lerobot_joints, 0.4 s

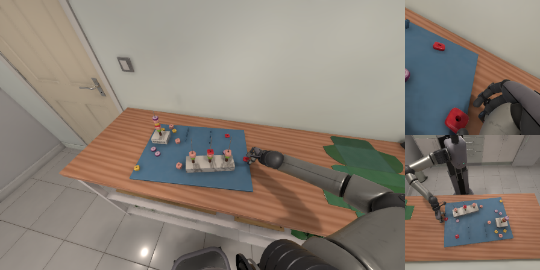R joints 118 88 34 110 40 33 -86, 479 -354 34, 21 31 -93, 82 -57 0, 23, tips 14 15 90, 14 64 91, 6 36 62, -8 34 55. Torso joints 821. Base. Camera 129 -21 636, 68 -16 -72, -23 -97 0
{"j1.pos": 118.4, "j2.pos": 87.8, "j3.pos": 34.1, "j4.pos": 109.7, "j5.pos": 40.4, "j6.pos": 33.0, "j7.pos": -85.6, "grip.pos": 28, "thumb_x.pos": 13.7, "thumb_y.pos": 14.6, "thumb_z.pos": 90.4, "index_x.pos": 13.6, "index_y.pos": 63.8, "index_z.pos": 91.1, "middle_x.pos": 5.5, "middle_y.pos": 36.3, "middle_z.pos": 61.9, "ring_x.pos": -8.2, "ring_y.pos": 33.7, "ring_z.pos": 55.4, "t1.pos": 821.2, "forward.pos": 0.0, "left.pos": 0.0, "turn_left.pos": 0.0}

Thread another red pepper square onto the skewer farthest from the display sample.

{"j1.pos": 117.1, "j2.pos": 86.2, "j3.pos": 33.4, "j4.pos": 108.9, "j5.pos": 37.8, "j6.pos": 31.7, "j7.pos": -81.8, "grip.pos": 28, "thumb_x.pos": 13.7, "thumb_y.pos": 14.7, "thumb_z.pos": 90.4, "index_x.pos": 14.2, "index_y.pos": 64.3, "index_z.pos": 91.2, "middle_x.pos": 5.6, "middle_y.pos": 36.3, "middle_z.pos": 62.0, "ring_x.pos": -8.2, "ring_y.pos": 33.7, "ring_z.pos": 55.4, "t1.pos": 821.2, "forward.pos": -0.1, "left.pos": -0.1, "turn_left.pos": 0.0}
